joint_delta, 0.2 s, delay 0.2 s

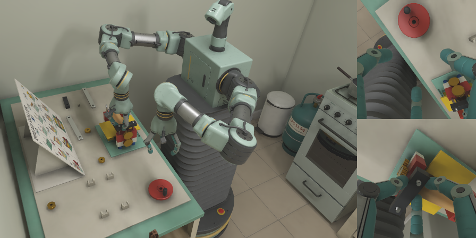R joints 101 16 -101 101 -111 98 -38, 460 -22 973, 0 -3 -100, 4 -100 3, 27, tips 0 -22 148, 16 13 147, -18 11 147. L joints 98 51 -82 123 -120 123 30, 400 231 1042, 0 0 -100, 100 -1 0, 78, tips 0 47 146, 40 -24 147, -41 -23 147. Torso joints 366. Base. Camera 828 930 1847, -44 -64 -63, -86 50 9

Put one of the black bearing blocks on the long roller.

R498499500502498499504485t500515495i497495498m502496499 L500500500500500500500501t500500500i500500500m499500500 B500500500
